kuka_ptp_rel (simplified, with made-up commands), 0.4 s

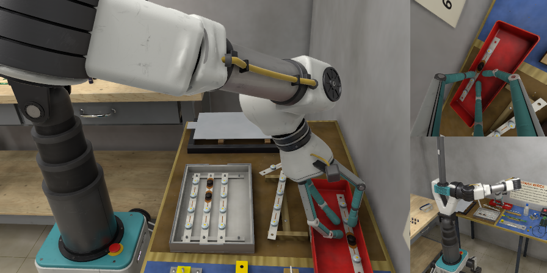R joints 100 50 -120 95 -117 47 63, 650 -262 724, 46 -2 -89, -89 5 -46, 21, tips 0 -16 199, 15 8 200, -15 8 200. Torso joints 282. Camera 483 -774 1234, -12 84 -52, 99 9 -7

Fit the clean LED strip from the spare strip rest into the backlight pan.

PTP_REL {A1 4.97, A2 1.09, A3 1.87, A4 4.40, A5 9.85, A6 9.56, A7 -2.49}
GRIP(26.9)
SET_thumb({thumb_x 0.0, thumb_y -2.6, thumb_z 0.1})
SET_index({index_x -1.1, index_y -1.9, index_z -1.5})
SET_middle({middle_x 1.5, middle_y -2.1, middle_z -1.4})
